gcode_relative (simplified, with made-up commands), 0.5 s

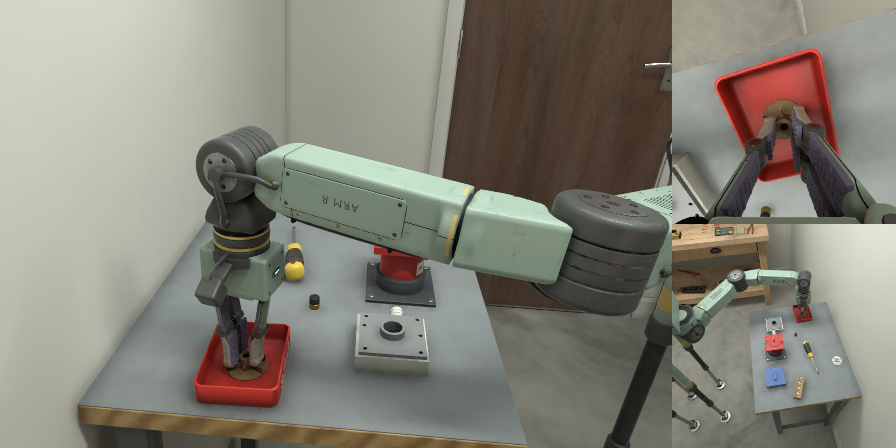R 849 60 34, 0 0 -100, 91 -41 0, 15. Base. Camera 804 616 473, -10 -90 -43, -99 9 4

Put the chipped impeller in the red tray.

G91 G1 X0.0 Y-0.1 Z-0.5 A0.0 B0.0 C0.0 S27.4
